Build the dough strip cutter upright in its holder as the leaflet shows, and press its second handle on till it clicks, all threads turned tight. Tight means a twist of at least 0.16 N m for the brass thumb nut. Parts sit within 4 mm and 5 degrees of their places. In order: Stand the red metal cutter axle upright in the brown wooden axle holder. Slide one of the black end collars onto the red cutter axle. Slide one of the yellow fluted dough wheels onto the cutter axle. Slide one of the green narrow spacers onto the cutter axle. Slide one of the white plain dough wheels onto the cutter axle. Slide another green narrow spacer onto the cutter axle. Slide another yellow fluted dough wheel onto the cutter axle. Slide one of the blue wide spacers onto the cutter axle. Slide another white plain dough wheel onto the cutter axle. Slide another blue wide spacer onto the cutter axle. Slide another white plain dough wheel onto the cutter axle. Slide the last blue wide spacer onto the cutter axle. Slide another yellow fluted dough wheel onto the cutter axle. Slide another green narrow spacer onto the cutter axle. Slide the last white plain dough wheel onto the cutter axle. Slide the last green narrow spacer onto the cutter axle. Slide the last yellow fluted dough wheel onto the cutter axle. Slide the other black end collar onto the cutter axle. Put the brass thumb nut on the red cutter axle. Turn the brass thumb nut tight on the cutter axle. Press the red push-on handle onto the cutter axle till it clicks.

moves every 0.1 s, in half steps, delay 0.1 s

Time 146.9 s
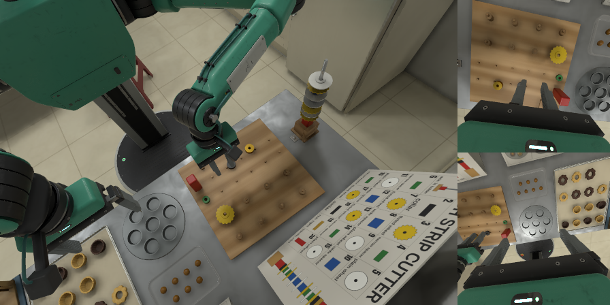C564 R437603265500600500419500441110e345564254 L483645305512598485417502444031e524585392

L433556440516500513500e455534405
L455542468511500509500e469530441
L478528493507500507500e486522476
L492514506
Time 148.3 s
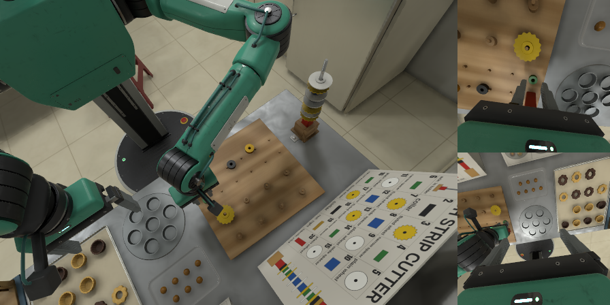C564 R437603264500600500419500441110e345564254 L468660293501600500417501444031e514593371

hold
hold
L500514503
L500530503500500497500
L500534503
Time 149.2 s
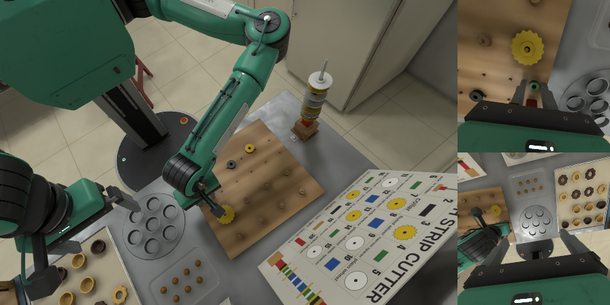C564 R437603264500600500419500441110e345564254 L469668293502600500417502444031e514597371

L500498503498500501469
hold
hold
hold
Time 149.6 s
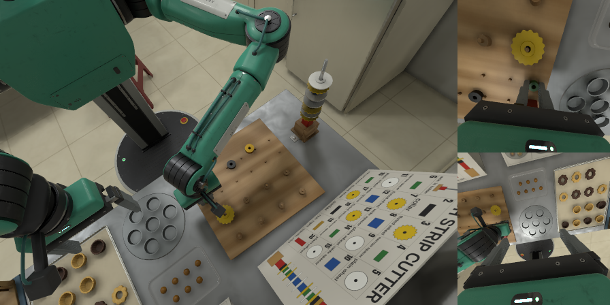C564 R437603264500600500419500441110e345564254 L469668293502600499417501444020e514597372

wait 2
L498478501
L502454503
L516430513e512462516
L536414526e521452534
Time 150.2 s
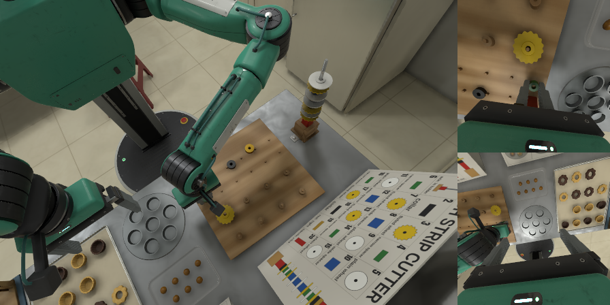C564 R437604264500600500419500441110e345564254 L469663293502600499417501444019e515595372

Re506504501 L557412543e529456555
L574418556e533462575
L579420560
L580420558
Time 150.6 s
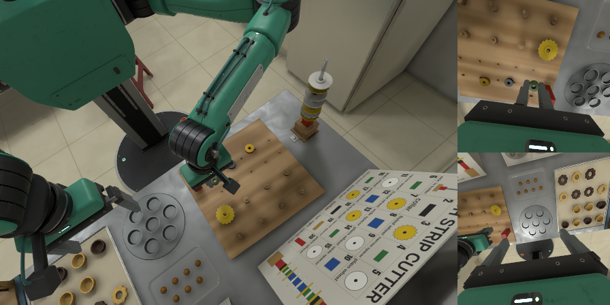C564 R437603264500600500419500441110e345564254 L481645302502600499417501444019e521585385

L579420557502500499500
L580420558
L579420560e511472571
L577422558e507470569
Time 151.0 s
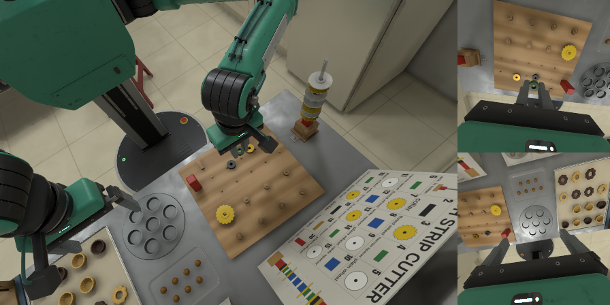C564 R437603265500600500419500441110e345564254 L498627315502600499417501444019e526579403

L577420558
L579420557
L579420557
L577422558
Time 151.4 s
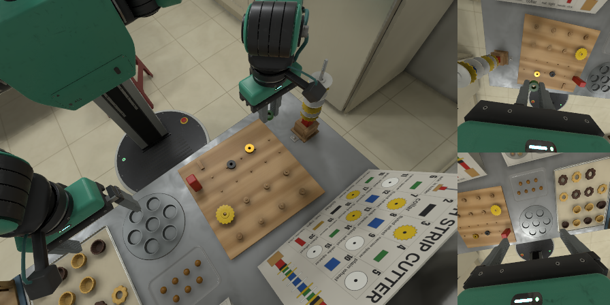C564 R437603265500600500419500441110e345564254 L516610328501600499417501444019e527574418

L579424560e496480539
L579430560e495480535
L579454560e497494534
L574482553500500497500e497504531
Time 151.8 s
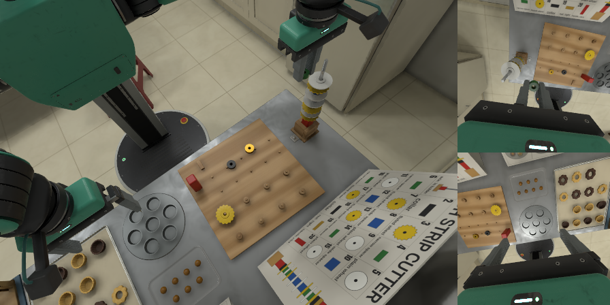C564 R437603265500600500419500441110e345564254 L534594341501600499417500444019e526570428

L549508534
L519520516
L502514503
hold
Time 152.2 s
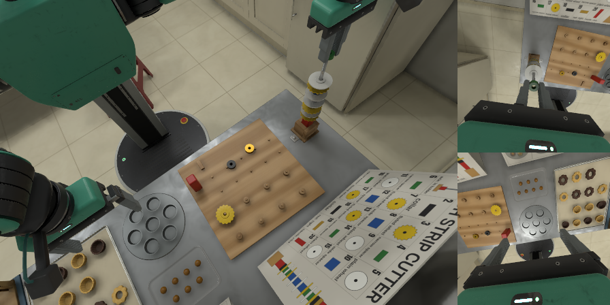C564 R437603265500600500419500441110e345564254 L545594349501600500417501444019e526572434

hold
hold
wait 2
L496498501
L493498500
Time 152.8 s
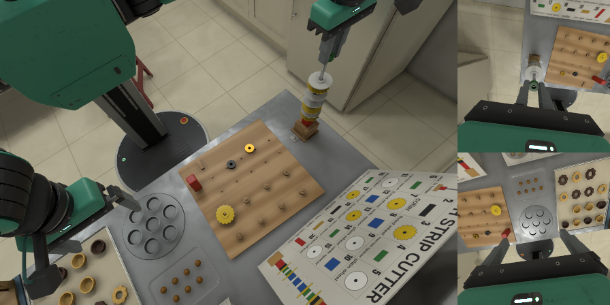C564 R437603265500600500419500441110e345564254 L545595349502600500417501444019e526572434

hold
hold
hold
L498500501
L498504501
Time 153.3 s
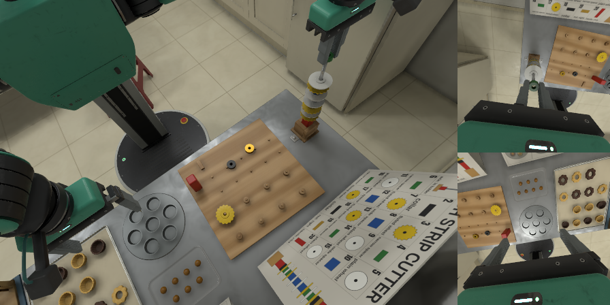C564 R437603265500600500419500441110e345564254 L545595349502600500417501444019e526572434

L496508501
L496508501
L498504501
hold
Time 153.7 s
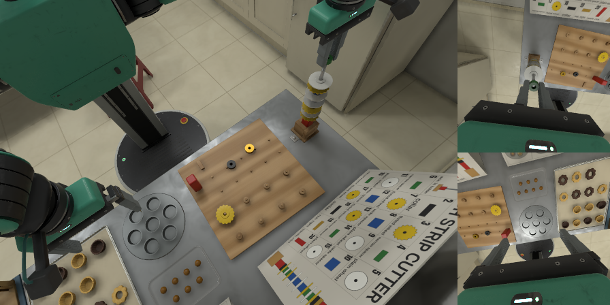C564 R437603265500600500419500441110e345564254 L545597349502600500417501444019e526573435

hold
hold
L496512501
L496528501
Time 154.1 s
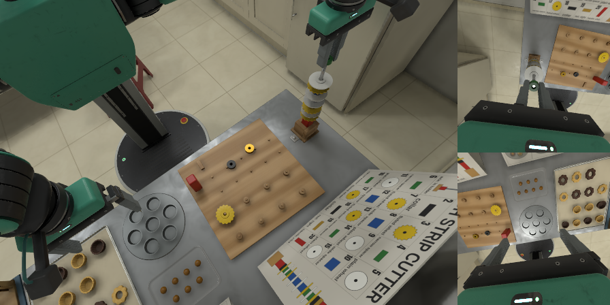C564 R437603265500600500419500441110e345564254 L545597349502600500417501444019e526573435

L497542500
L497548500500500503500
L498538501
L497522502
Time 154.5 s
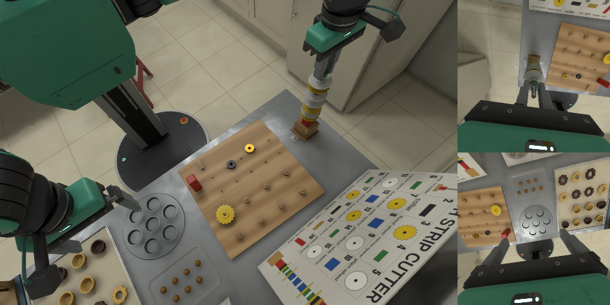C564 R437603265500600500419500441110e345564254 L545607349501600500417500444019e527576437

L496510501
L496504501500500497512
hold
L497498500500500500500
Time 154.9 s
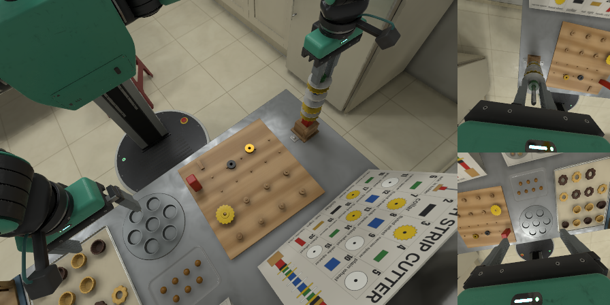C564 R437603265500600500419500441110e345564254 L545610349501600500417501444031e527578437

hold
hold
hold
L498476501
L497448500e500480486
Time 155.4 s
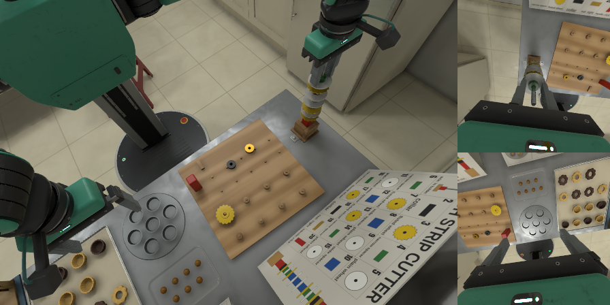C564 R437603265500600500419500441110e345564254 L545610349501600500417501444031e527578437

L492418496e498466477
L484400487497502500500e499464467
L455420456489510498500e497468465
L427456427479516495532
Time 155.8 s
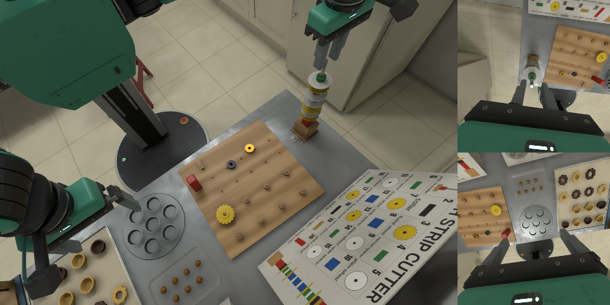C564 R437603265500600500419500441110e345564254 L544594348501600499417500445031e526572433

L415504418475520493500
L415546418473522492500
L424576426471522494500
L430590432472522495500e507538495
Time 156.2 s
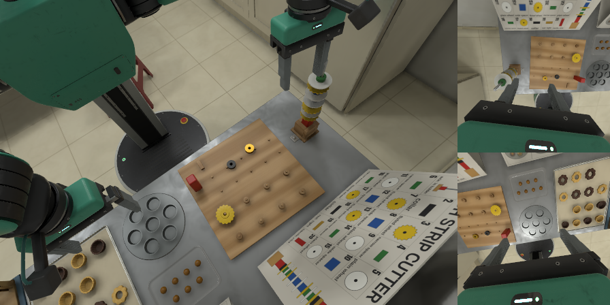C564 R437603264500600500419500441110e345564254 L527594331505598481409496458063e527572428

L432596435472520495500e505536494
L431596436472520495500
L431596436472522495500
L432594438473522492500
